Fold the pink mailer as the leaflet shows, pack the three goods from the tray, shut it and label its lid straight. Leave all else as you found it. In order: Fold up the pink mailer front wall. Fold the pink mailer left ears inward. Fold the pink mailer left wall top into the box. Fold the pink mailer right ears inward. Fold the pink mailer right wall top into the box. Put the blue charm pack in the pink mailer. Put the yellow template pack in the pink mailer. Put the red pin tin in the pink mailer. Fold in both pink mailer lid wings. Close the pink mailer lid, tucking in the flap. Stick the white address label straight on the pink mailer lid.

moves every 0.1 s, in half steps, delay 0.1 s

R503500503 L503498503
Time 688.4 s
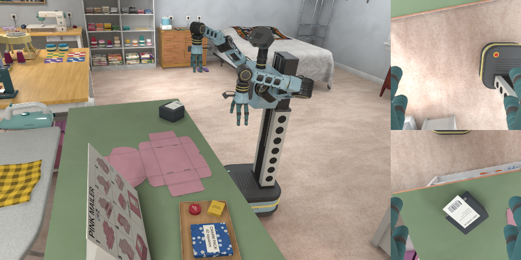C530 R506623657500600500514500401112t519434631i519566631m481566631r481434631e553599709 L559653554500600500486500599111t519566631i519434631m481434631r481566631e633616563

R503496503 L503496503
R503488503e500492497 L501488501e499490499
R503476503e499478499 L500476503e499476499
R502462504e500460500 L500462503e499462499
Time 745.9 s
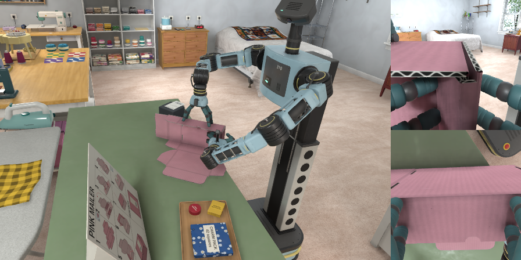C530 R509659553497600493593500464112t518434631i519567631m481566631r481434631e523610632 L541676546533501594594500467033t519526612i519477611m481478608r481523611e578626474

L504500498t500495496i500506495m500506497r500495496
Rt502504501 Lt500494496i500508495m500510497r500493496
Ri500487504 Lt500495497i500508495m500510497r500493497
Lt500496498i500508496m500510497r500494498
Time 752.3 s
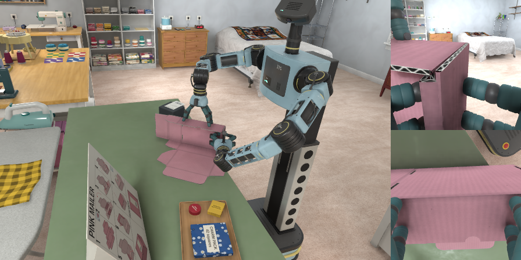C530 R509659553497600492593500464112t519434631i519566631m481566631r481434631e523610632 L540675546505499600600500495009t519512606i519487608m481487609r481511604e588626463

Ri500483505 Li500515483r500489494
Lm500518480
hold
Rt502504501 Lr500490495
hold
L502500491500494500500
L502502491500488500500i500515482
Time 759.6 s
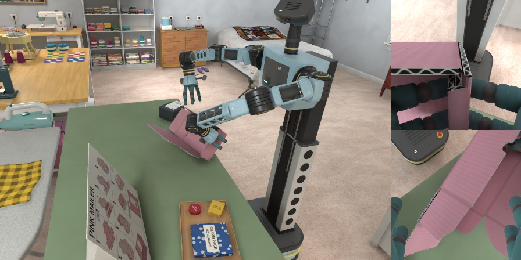C530 R503649587516593468463476410112t519434631i519566631m481567631r481434631e537604667 L536679534558571540557500418002t519511607i519492605m481492607r481511607e564601483

R537516509493586472500 L486530450476540545500
R537516509493586472500 L482532449480538546500e505474486
R537518509494586471500 L479534446481538548500e513484474
R537520509494586471500 L476536443484540550500
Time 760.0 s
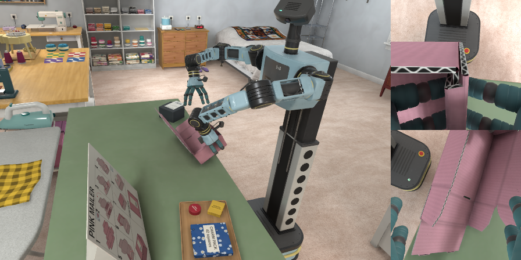C530 R509652589511589457418483445112t519434631i519566631m481567631r481434631e546603676 L532686524542589516535500406003t519510606i519491606m481492607r481511607e564594482

R537526509491586471500 L471542442487540550500e518502462
R536548511480580471500 L466548442490540550500
R535576509466570472500e543486527 L464552444493538550500e525526458
R526608507449546476500e547494526 L468548452494534543500e525532463
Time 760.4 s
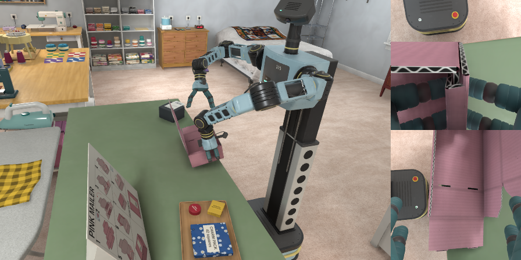C530 R514659590503584445401496487112t519434631i519566631m481567631r481434631e555600683 L526694515518598503513501401003t519510606i519491606m481492607r481511607e567595476

R515630508435524485500e525520509 L472540462496526534500t500491494r500483482
R503618511445514496500e508532500 L481526473498518523500
R496582513466510502500 L488516484501510514500
L497508492
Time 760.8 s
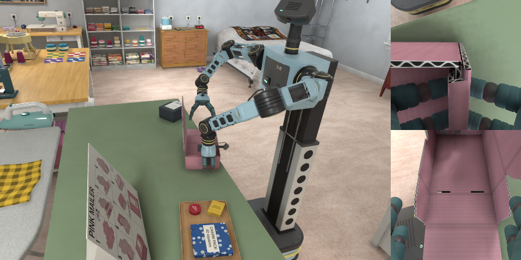C530 R516676591501563422400501499112t519434631i519566631m481567631r481434631e558603684 L522699510503600500501500400003t519511607i519492606m481492607r481511607e570598472

hold
hold
hold
hold
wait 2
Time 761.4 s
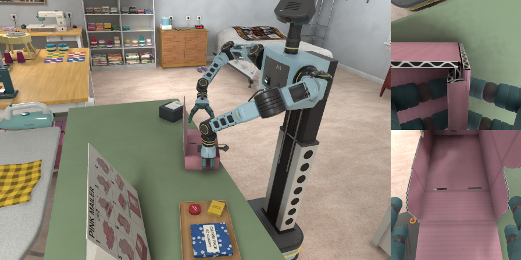C530 R516678591500562421400500500112t519434631i519566631m481567631r481434631e558604684 L522699510501600501500501400003t519511607i519492606m481492607r481511607e570598472

hold
R501498496
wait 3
Lr500484483
Lt500496497i500506495m500508494r500491493
Lt500501500i500499500m500499500r500501500
Lt500502500i500498500m500498500r500502500
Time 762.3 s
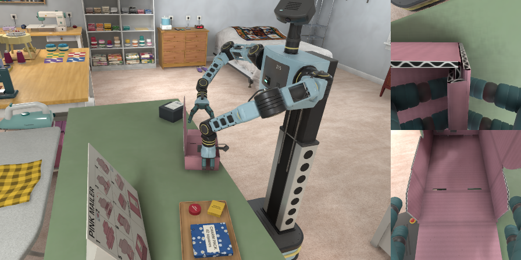C530 R516678591500562421400500500112t519434631i519566631m481567631r481434631e558604684 L522699510501600501500501400003t519511607i519491606m481492607r481511607e570598472

Lt500504500i500496500m500496500r500504500
Lt500512501i500488501m500487501r500511501
R503500500 Lt500514503i500482504m500481504r500515504
Lt500510503r500511503
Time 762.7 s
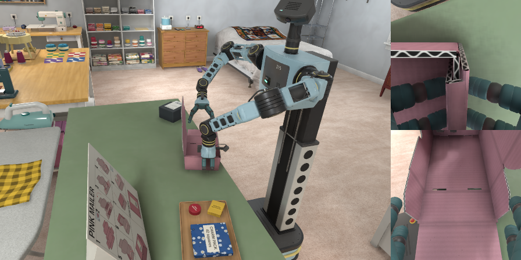C530 R516678591500562421400500500112t519434631i519566631m481567631r481434631e558604684 L522699509501600500500500400014t519516608i519486606m481486607r481516607e570598472

Li500493503m500493502
Lm500499501
hold
L501490496499500501500
L502478491
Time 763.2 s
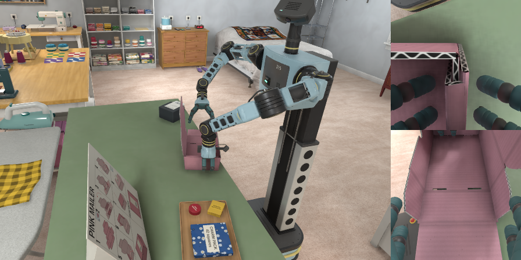C530 R516678591500562421400500500112t519434631i519566631m481567631r481434631e558604684 L522699509502600501500501400036t519526611i519474611m481474611r481526610e570598472

L502458491500500503500
L503436497500500503500
L503422505
L499416513
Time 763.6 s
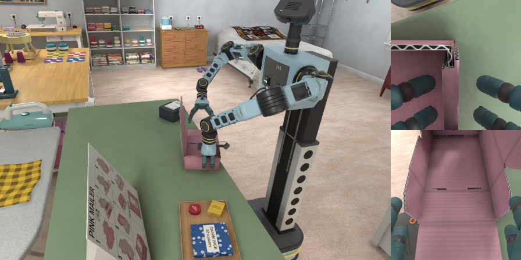C530 R516678591500562421400500500112t519434631i519566631m481567631r481434631e558604684 L522694508500600500500500400036t519526611i519474611m481474611r481526610e571595470

L494432527
L488458546
L487480547
L489492533
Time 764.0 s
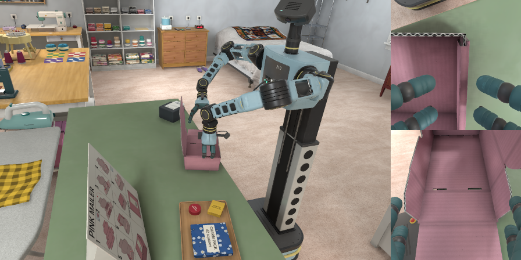C530 R516678591500562421400500500112t519434631i519566631m481567631r481434631e558604684 L521683512500600500500500400036t519526611i519474611m481474611r481526610e572589470

L497498516
hold
hold
hold
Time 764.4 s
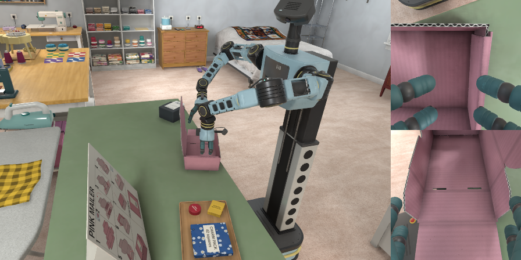C530 R516678591500562421400500500112t519434631i519566631m481567631r481434631e558604684 L519682517500600500500500400036t519526611i519474611m481474611r481526610e570589473

hold
hold
L504498498
L505498497
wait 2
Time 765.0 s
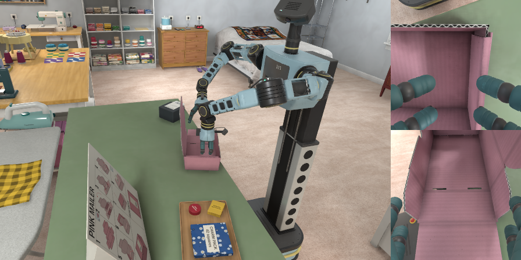C530 R516678591500562421400500500112t519434631i519566631m481567631r481434631e558604684 L519682517500600500500500400036t519526611i519474611m481474611r481526610e570589472

hold
L501500499
L499510499
L497520500
L497528500
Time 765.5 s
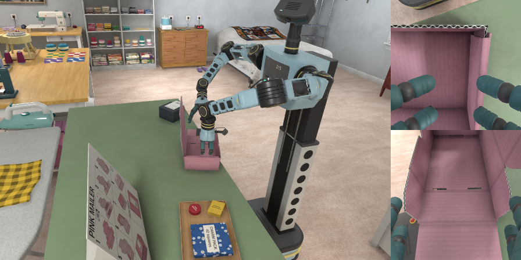C530 R516678591500562421400500500112t519434631i519566631m481567631r481434631e558604684 L519682516500600500500500400036t519526611i519474611m481474611r481526610e570589472

L500530500
L501530499
L503534497
L503532497t500503503r500503503
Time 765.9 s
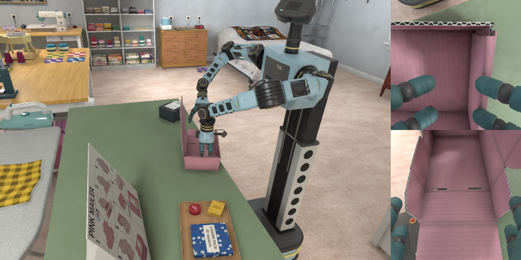C530 R516678591500562421400500500112t519434631i519566631m481567631r481434631e558604684 L519685517500600499500499400034t519524609i519474611m481474611r481524609e569591474

L501526499
L501504499t500505505r500505505
L503482503
L504476525t500505505r500505505
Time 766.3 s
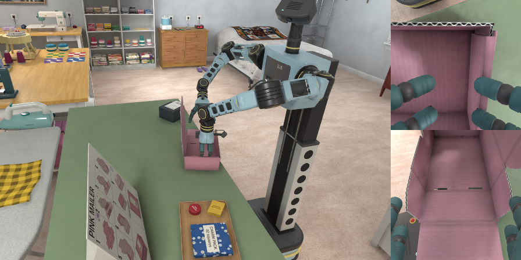C530 R516678591500562421400500500112t519434631i519566631m481567631r481434631e558604684 L519685517500600498500498400034t519524608i519474611m481474611r481524608e568592475

L508480551t500504504r500504504
L511500572t500501501r500501500
L514528574t500498498r500498498
L510560555
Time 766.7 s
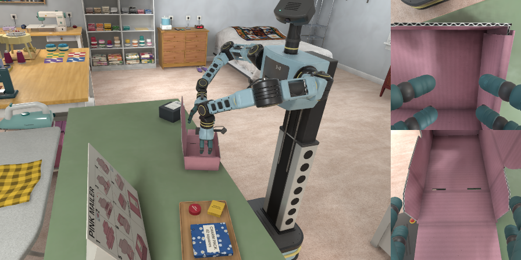C530 R515678591500562421400500500112t519434631i519566631m481567631r481434631e558604684 L519683523500600500500500400039t519529613i519474611m481474611r481529613e567590476

L506582529
L503588508
L503580500
L503564500
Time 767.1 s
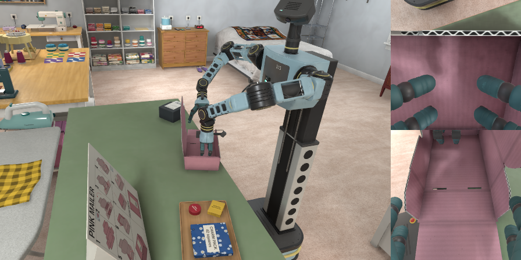C530 R516678591500562421400500500112t519434631i519566631m481567631r481434631e558604684 L520695530501600500500500400037t519527611i519474611m481474611r481527611e564598483

L504548501
L503530500
hold
R500500497
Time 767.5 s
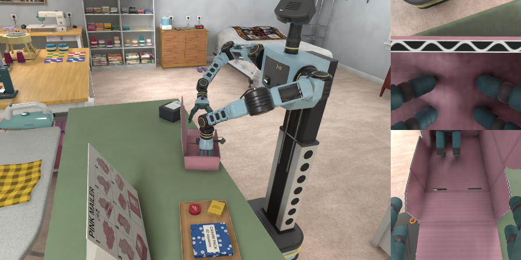C530 R516678591500562421400500500112t519434631i519566631m481567631r481434631e558604684 L520702530500600500500500400036t519526610i519474610m481474610r481526610e563603485

hold
Li500499501
Lm500499501r500501501
hold
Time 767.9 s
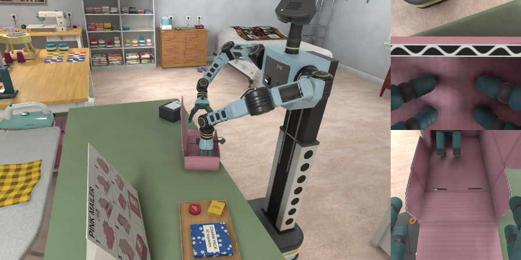C530 R516678591500562421400500500112t519434631i519566631m481567631r481434631e558604684 L520702530500600500500500400035t519526610i519474610m481474610r481526610e563603485

Rt500498499i500502499m500501499r500498499
Rt500491496i500509496m500509496r500491496 Li500498502m500498502
Rt500481489i500519489m500519489r500481489 Lt500501502r500502502
Rt500476485i500524484m500524484r500476484 Lt500502502
Rt500481486i500520485m500520485r500479485
Rr500487490
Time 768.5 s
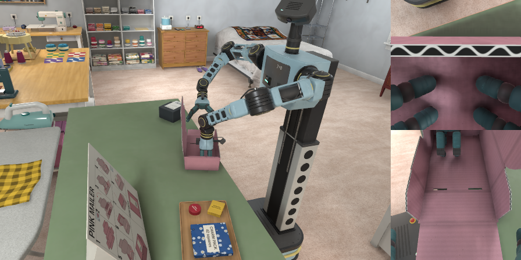C530 R516678591500562421400500500112t519416621i519582623m481582623r481418623e558604684 L520702530500600500500500400035t519526610i519474610m481474610r481526610e563603485

Ri500506495
hold
hold
R499518483489500501500 Li500497503m500497503
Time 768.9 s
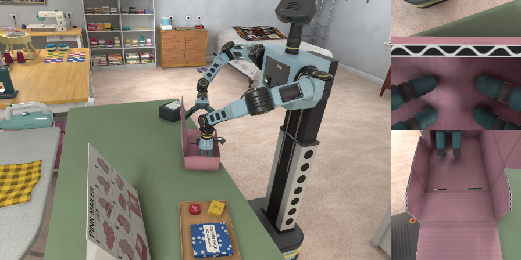C530 R516678591500562421400500500112t519408614i519594613m481592615r481406613e558604684 L520702530500600500500500400035t519526610i519474610m481474610r481526610e563603485

R498536469476498500500 Lr500503503
R498552458467500500500 Lt500503503
R495558455465500501500
R495560452465502501500e498596463
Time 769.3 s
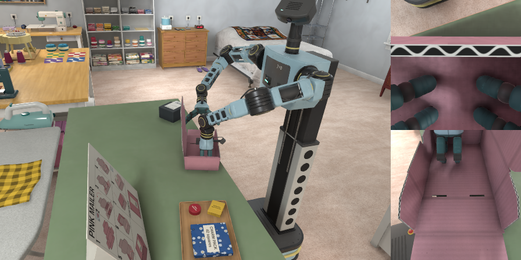C530 R516683586501551414400500499112t519408614i519595613m481592615r481406613e556610681 L520702530500600500500500400035t519526610i519474610m481474610r481526610e563603485

R495556455465502501500e508600461 Li500496503m500496503
R497540468475502501500e513576471
R500522482486502501500
R500508492
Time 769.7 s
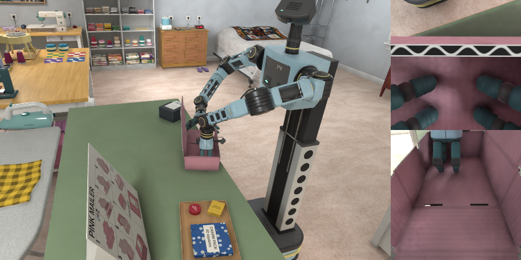C530 R515691580501535406400500499112t519408614i519595613m481592615r481406613e556624675 L520702530500600500500500400035t518526611i519474611m481474611r481526611e563603485

Li500495503
R500502497 Lm500495503
Rt500497498
Rt500499500i500499501m500501499r500501501
Rt500507506i500492506m500495504r500508506 Lr500504503
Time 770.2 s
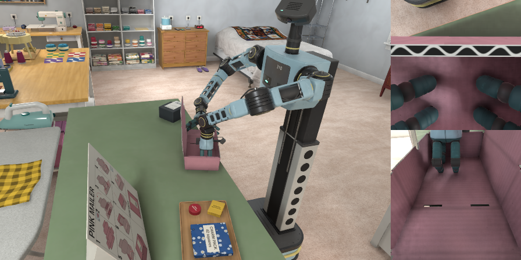C530 R515692579500534406400500500112t519405613i519594613m481592615r481406613e556626675 L520702530500600500500500400035t519526611i519474611m481474611r481526611e563603485

Rt500518513i500482513m500485511r500518513
Rt500522515i500475516m500477515r500524516 Lt500504502i500494503r500504502
Rt500522513i500477514m500479513r500522513
R500502494t499515508m500486507 Lm500494502
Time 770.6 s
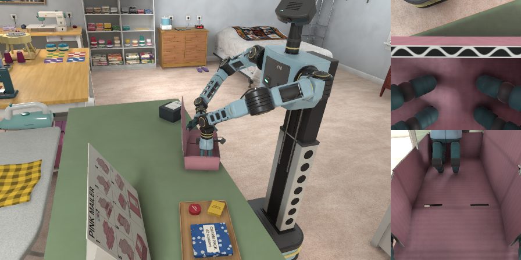C530 R515691580500534406400500500112t519422625i519579624m481576626r481424626e556626675 L520702530500600500500500400035t518526611i519474611m481475611r481526611e563603485

Rt499510504i500489505r500507503
Rt499506502i500491504
Rt500505501i500492503 Lt500504503m500494503
Rt500504501i500493503
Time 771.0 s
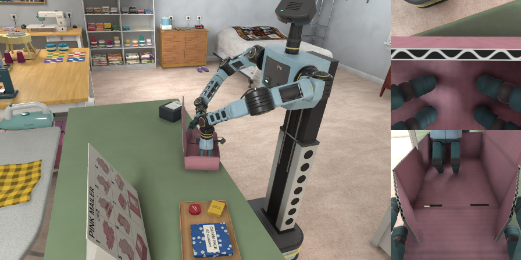C530 R515692580500534406400500500112t519434631i519567631m481566631r481434631e556626675 L520702530500600500500500400036t518526611i519474611m481474611r481526611e563603485

Li500493504
Ri500497501m500495500r500505500
R499502489t500501500i500499500m500488500r500512500 Li500493503
R499500480i500501500m500488500r500512500
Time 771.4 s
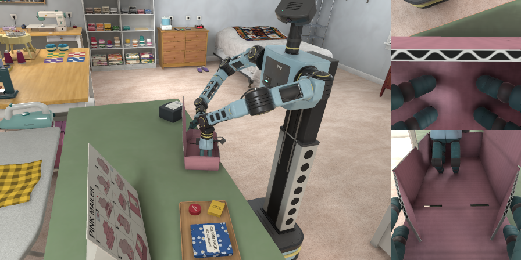C530 R515692579500534406400500500112t519435631i519566631m481563631r481436631e556626675 L520702530500600500500500400036t519526611i519474611m481474611r481526611e563603485

R498500472t500503501i500496501m500499501r500501501
R500500467t500508503i500488504m500496503r500504503e501518487 Lr500504503
R501500460m500498502e503526484
R502500453t500507501i500490502m500494501r500506501e503530481
